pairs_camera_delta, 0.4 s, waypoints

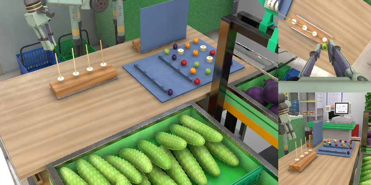R -365 -200 1405, 26 84 48, -47 54 -70, 21. Base. Camera 934, -1 -79 -61

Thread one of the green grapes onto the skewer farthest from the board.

position x=+10 y=+5 z=-3 rotation rx=-0.1 ry=-0.1 rz=+0.1 grip=-2
